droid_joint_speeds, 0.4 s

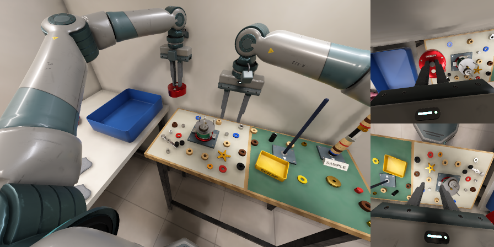R joints 100 7 -84 86 -80 98 -103, 585 67 969, -1 0 -100, -6 100 0, 50. L joints 114 42 -108 75 107 -93 35, 694 359 992, 0 0 -100, 8 -100 0, 19. Torso joints 587. Base. Camera 131 39 1318, 66 33 -68, 44 -90 0

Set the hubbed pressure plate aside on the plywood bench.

[0.00, -0.44, -0.02, -0.48, -0.04, -0.02, -0.07, 0.61, 0.00, 0.00, 0.00, 0.00, 0.00, 0.00, 0.00, 1.00, 0.000, 0.000, 0.000, 0.000]
